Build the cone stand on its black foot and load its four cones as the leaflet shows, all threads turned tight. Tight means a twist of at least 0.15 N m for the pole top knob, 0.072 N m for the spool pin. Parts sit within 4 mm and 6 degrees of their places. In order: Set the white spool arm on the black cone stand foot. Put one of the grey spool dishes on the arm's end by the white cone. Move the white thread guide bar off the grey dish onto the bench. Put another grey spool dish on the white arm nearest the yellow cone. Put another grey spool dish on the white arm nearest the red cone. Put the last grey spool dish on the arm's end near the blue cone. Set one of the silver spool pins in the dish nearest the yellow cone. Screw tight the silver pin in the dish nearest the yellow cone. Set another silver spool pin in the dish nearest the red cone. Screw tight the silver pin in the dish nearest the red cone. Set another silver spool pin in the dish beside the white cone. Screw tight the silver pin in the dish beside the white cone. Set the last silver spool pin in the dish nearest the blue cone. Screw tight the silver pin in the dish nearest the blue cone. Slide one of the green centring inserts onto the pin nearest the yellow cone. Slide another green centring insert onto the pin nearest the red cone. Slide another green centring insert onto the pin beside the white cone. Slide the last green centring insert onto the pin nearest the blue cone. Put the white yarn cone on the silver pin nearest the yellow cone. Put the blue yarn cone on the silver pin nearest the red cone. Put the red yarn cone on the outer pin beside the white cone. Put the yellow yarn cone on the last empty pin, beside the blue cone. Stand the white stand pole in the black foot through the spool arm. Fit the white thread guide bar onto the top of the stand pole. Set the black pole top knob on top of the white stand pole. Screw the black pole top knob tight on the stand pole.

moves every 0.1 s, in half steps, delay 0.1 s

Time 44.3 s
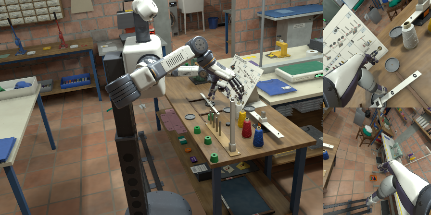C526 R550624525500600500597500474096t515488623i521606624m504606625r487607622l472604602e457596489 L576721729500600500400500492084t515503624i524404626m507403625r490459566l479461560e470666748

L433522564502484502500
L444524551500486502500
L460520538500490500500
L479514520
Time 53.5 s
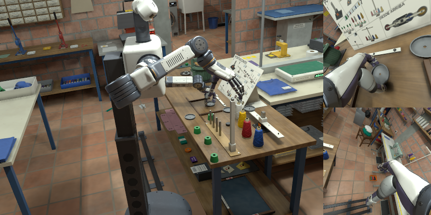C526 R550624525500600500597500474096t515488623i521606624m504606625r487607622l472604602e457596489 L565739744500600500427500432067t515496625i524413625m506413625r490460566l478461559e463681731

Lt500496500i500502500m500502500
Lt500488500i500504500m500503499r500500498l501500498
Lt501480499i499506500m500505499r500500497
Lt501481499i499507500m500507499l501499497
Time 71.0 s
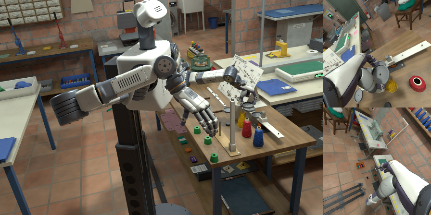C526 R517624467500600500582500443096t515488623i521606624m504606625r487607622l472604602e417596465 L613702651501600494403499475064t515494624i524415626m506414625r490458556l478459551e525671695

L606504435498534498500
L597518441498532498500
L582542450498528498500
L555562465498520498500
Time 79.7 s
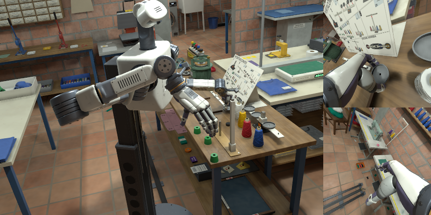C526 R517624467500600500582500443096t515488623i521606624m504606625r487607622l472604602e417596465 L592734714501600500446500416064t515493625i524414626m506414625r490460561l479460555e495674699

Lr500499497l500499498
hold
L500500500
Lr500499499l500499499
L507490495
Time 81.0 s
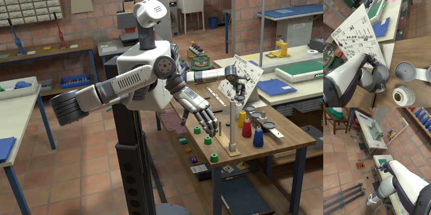C526 R517624467500600500582500443096t515488623i521606624m504606625r487607622l472604602e417597465 L611708700500600501439501421064t515493625i524414626m506413625r490458556l478458551e515670700

L569424436500512500500
L567438424500514500500
L565458411500514500500
L560478399500516500500
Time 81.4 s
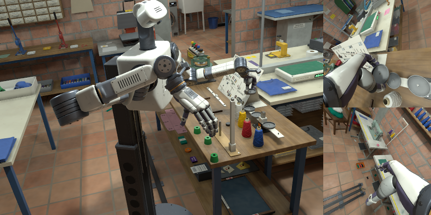C526 R517624467500600500582500443096t515488623i521606624m504606625r487607622l472604602e417596465 L624695686500600501432501427064t515493625i524414626m506413625r490458556l478458551e531668695

L557492394500516500500
L553500390500516500500
L553502390500516500500
L546508390500516500500
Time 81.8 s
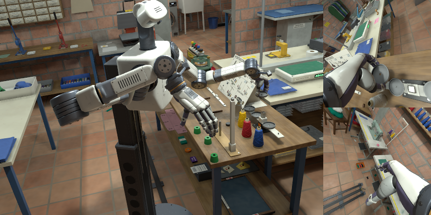C526 R517624467500600500582500443096t515488623i521606624m504606625r487607622l472604602e417596465 L635694665500600502424501435064t515493625i524414626m506413625r490458556l478458551e544670682

L540516389500516500500
L528532387500516500500
L514544390500514500500
L502556394500514500500e510516443
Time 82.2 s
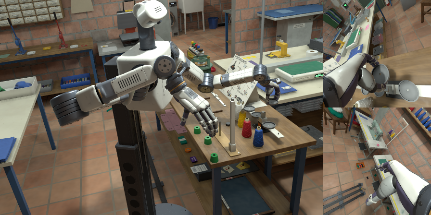C526 R517624467500600500582500443096t515488623i521606624m504606625r487607622l472604602e417596465 L641699643499600502418500443064t515493625i524414626m506413625r490458556l478458551e551672669

L499560394500514498500e504516444
L498560401500512498500e504514444
L498558403500510500500
L499550417500510500500
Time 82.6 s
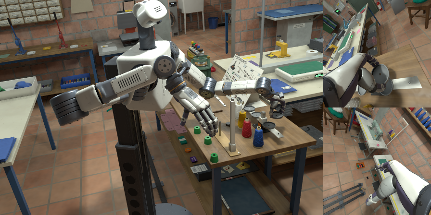C526 R517624467500600500582500443096t515488623i521606624m504606625r487607622l472604602e417596465 L641711623500600502413501450064t515493625i524414626m506413625r490458556l478458551e552675657

L498538433500508500500
L499524460
L498512480500502500500
hold
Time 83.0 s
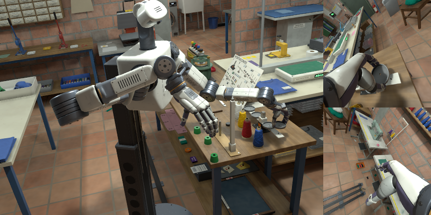C526 R517624466500600500582500443096t515488623i521606624m504606625r487607622l472604602e417596465 L641717613500600502412501453064t515493625i524414626m506413625r490458556l478458551e552676651

hold
hold
hold
L493510487498500498500
L489520476
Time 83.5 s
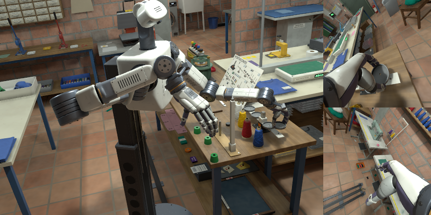C526 R517624467500600500582500443096t515488623i521606624m504606625r487607622l472604602e417596465 L641717613500600503412501453064t515493625i524414626m506413625r490458556l478458551e551676651

L486530470496500499500
L489528476
L493528487
L497524494
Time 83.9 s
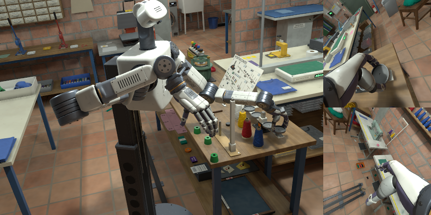C526 R517624466500600500582500443096t515488623i521606624m504606625r487607622l472604602e417596465 L638722608501600500412501453064t515493625i524414626m506413625r490458556l478458551e550678648

L500520500
L498518500
L500514500
L502512500502500502500
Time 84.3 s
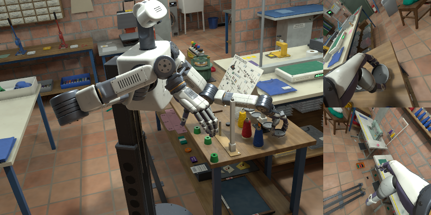C526 R517624467500600500582500443096t515488623i521606624m504606625r487607622l472604602e417596465 L638726608500600500412501453064t515493625i524414626m506414625r490458556l478458551e549678647

L502508500504500501500
L502506500
hold
hold
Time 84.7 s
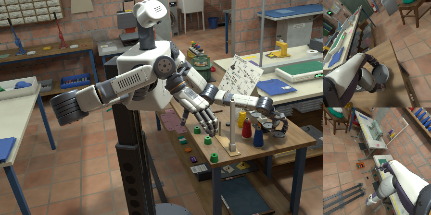C526 R517624467500600500582500443096t515488623i521606624m504606625r487607622l472604602e417596465 L638727608500600502412501453064t515493625i524414626m506413625r490458556l478458551e549678646

L500502500
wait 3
L500484500
L500468500
L500458502
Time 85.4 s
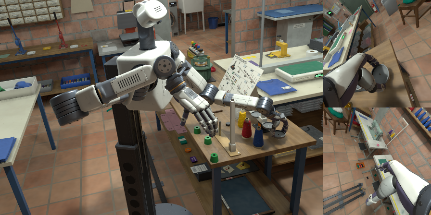C526 R517624467500600500582500443096t515488623i521606624m504606625r487607622l472604602e417596465 L638726608500600502412501453064t515493625i524414626m506413625r490458556l478458551e550678646

L500464502
L500476500
hold
hold
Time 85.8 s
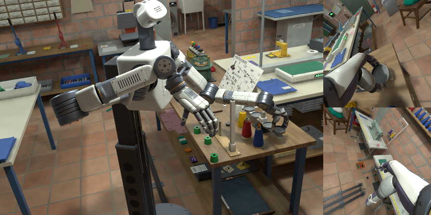C526 R517624467500600500582500443096t515488623i521606624m504606625r487607622l472604602e417596465 L638720608500600502412501453064t515493625i524414626m506414625r490458556l478458551e550677647

hold
hold
L500508500498502500500
L500516500494502499500
L498522502494500499500
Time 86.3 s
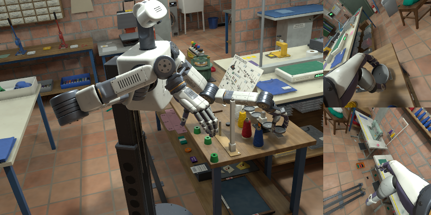C526 R517624467500600500582500443096t515488623i521606624m504606625r487607622l472604602e417596465 L638721608500600501411500454064t515493625i524414626m506414625r490458556l478458551e550678647

L500522502e497502507
L500522500
L502520500
L500516498502500500500
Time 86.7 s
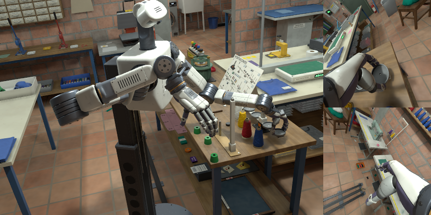C526 R517624467500600500582500443096t515488623i521606624m504606625r487607622l472604602e417596465 L638726608500600499411500454064t515493625i524414626m506414625r490458556l478458551e549678648

L500512498504500501500
L500508498504500501500
L502508500504500501500
L502506500
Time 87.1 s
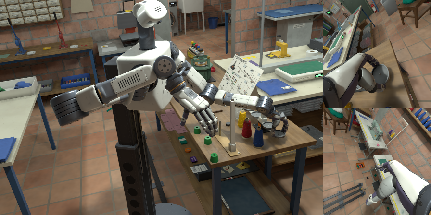C526 R517624467500600500582500443096t515488623i521606624m504606625r487607622l472604602e417596465 L638727608500600502411501454064t515493625i524414626m506413625r490458556l478458551e550678647

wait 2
Lt500486499i500507499m500507499r500499500
L500500500t500495500i500502500m500502500
Lt500501500i500499500m500499500r500501500
L500494500t500503500i500497500m500497500r500501500
L500474500t500505500i500495500m500495500
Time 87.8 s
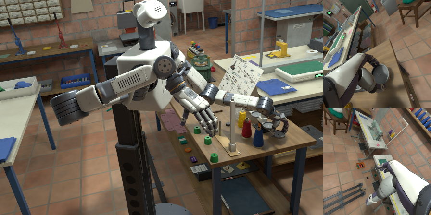C526 R517624467500600500582500443096t515488623i521606624m504606625r487607622l472604602e417596465 L639728608500600502411501454067t515495624i524413626m506412625r490458556l478458551e550678646

L500450500t500509500i500490500m500490500r500501504l501502503
L500420500t500507500i500493500m500493500l501503504
L495402505t500504500r500501507l500502504
L475400519500494500500l501502503
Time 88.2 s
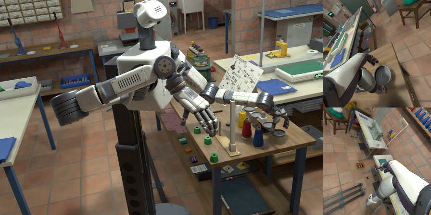C526 R517624467500600500582500443096t515488623i521606624m504606625r487607622l472604602e417596465 L638717608500600502411501454084t515503624i524404626m506404625r490459559l478460554e552676648

L452418536500486502500r500500503l501502503e493500538
L427448554500480502500r500500502l501501503
L411476568500476500500r500500502
L402498575500474500500r500500502
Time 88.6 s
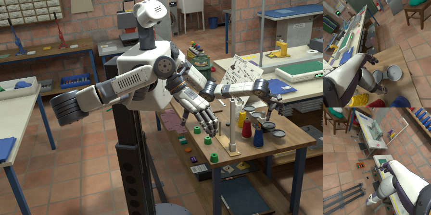C526 R517624466500600500582500443096t515488623i521606624m504606625r487607622l472604602e417596465 L628702615500600502416501446084t515503624i524404626m506404625r490460564l479462558e547679657

L402502575500474500500r500500502l500499501
L402502573500474502500
L402502573500474502500l500499501e431518556
L402502573500472502500
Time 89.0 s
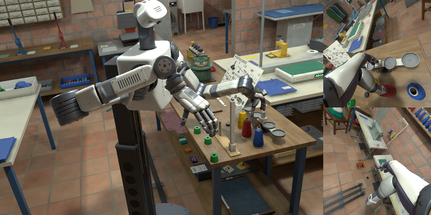C526 R517624467500600500582500443096t515488623i521606624m504606625r487607622l472604602e417596465 L612702628500600501425501434084t515503624i524404626m506404625r490460566l479461559e537683665

L402502573500472500500e401536513
L402502573500472500500e376552468
L400504574500474500500e367548452
L400502576502472502500e376530468
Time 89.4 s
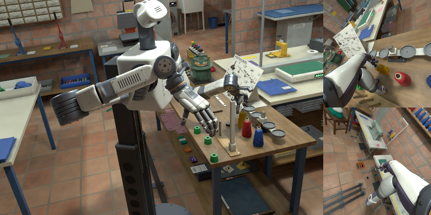C526 R517624467500600500582500443096t515488623i521606624m504606625r487607622l472604602e417596465 L593702642500600500438500421084t515503624i524404626m506404625r490460566l479461559e518689669

L402504575502472502500e385514483
L404510575500472500500e386504491
L406518573500474500500e384494501
L409526570500476500500e388486509
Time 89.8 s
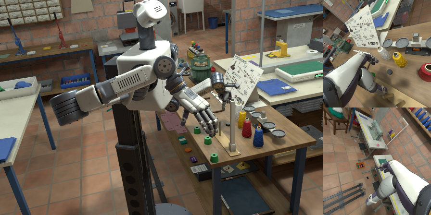C526 R517624466500600500582500443096t515488623i521606624m504606625r487607622l472604602e417596465 L574702656500600500454500411084t515503624i524404626m506404625r490460566l479461559e495693664

L418530562502478500500e396478511
L434532549502482500500e414478508
L453526533500488502500e440480503
L477516519500494502500
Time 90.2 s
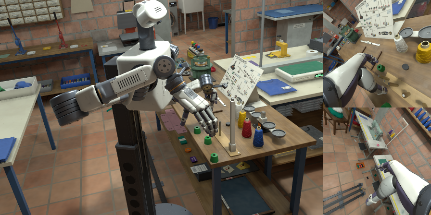C526 R517624467500600500582500443096t515488623i521606624m504606625r487607622l472604602e417596465 L556708669501600501468501405084t515503624i524404626m506404625r490460566l479461559e472688666

hold
hold
L500500500
hold
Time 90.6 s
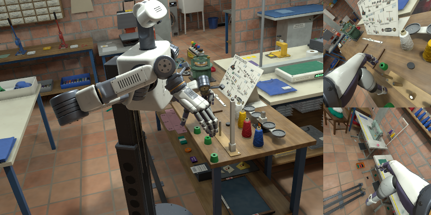C526 R517624467500600500582500443096t515488623i521606624m504606625r487607622l472604602e417596465 L555709671500600501470501405084t515503624i524404626m506404625r490460566l479461559e470688666

hold
L500522500500498500500t500489500i500511500m500512500
L500546502
L500562502t500489500i500510500m500512500e481488520
L500562500498500498500t500490500i500510500m500512500e491480549
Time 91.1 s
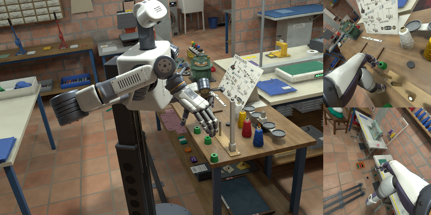C526 R517624466500600500582500443096t515488623i521606624m504606625r487607622l472604602e417596465 L555716671500600501471500404063t515493625i524415626m506415625r490460566l479461559e468687666

L500558500t500490500i500511500m500512500e499480557
L498550502t500490500i500511500m500512500e498488533
L500530502t500491500i500512500
L500512498500500500500t500490500i500507500m500505500
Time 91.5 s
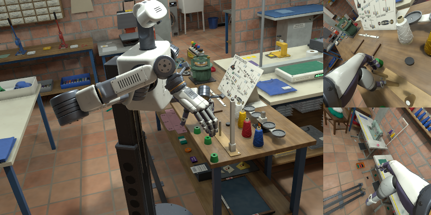C526 R517624467500600500582500443096t515488623i521606624m504606625r487607622l472604602e417597465 L555726672500600500471500404038t515482625i524428626m506429626r490460566l479461559e468684673

Lt500500499i500502499m500502499
Lt500494499i499505499m500506499r500500499l500500499
Lt500499500i500502500m500501500r500500499l501500500
Lt500493499i499505499m500502499l500500499
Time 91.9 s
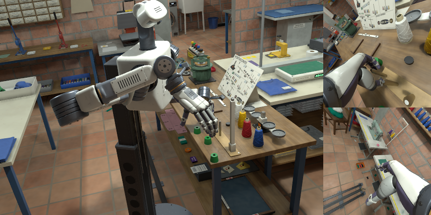C526 R517624466500600500582500443096t515488623i521606624m504606625r487607622l472604602e417596465 L555726671500600500471500404029t515477624i524433625m506433625r490460566l478461559e468684673

Lt500497500i500504500m500504500r500500501l500500501
Lt500496500i500504500m500504500
L500500500m500503501
Lt500497500i500504500m500504500
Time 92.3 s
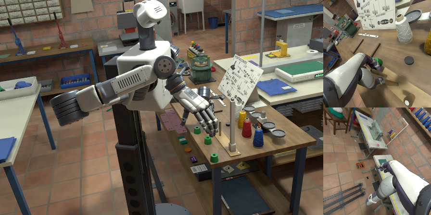C526 R517624467500600500582500443096t515488623i521606624m504606625r487607622l472604602e417596465 L555726671500600500471500404019t515472624i524438625m506437625r490460566l478461560e468684673

Lt500496500i500504500m500504500
Li500505500m500505500
Lt500496500i500505500m500504500
Lt500496500i500505500m500504500
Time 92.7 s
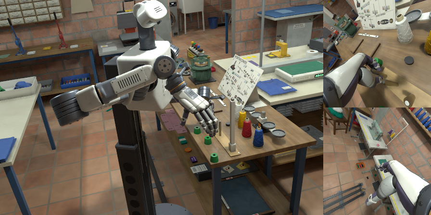C526 R517624467500600500582500443096t515488623i521606624m504606625r487607622l472604602e417596465 L555726671500600500471500404010t515468624i524443625m506442625r490460567l478461560e468684673

Li500505500m500505500
Lt500501500i500501500
Li500500499m500505500
Lt500496499i499503499m500500499r500500499
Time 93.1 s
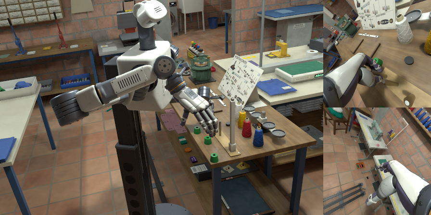C526 R517624467500600500582500443096t515488623i521606624m504606625r487607622l472604602e417596465 L555726671500600500471500404007t515468624i524445626m506446625r490460567l478461560e468684673

Lt501490498i499505499m500501499r500500498l501500498
Li499504499m500500499r500500497
Li499505499m500502499r500500497l501500497
L500492500i499506498m500503498r500500497
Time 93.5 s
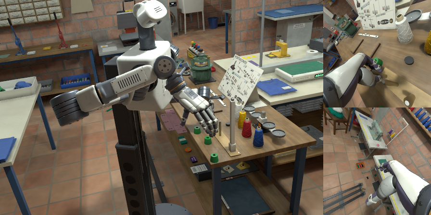C526 R517624467500600500582500443096t515488623i521606624m504606625r487607622l472604602e417596465 L555726671500600500471500404005t515465624i524445626m506445625r490460564l479461558e468684673

L500478500r500500497l501500498
L500466500r500500497l500500498
L500462500t501492498r500500497l500500498
L500468500t501491497l500500498
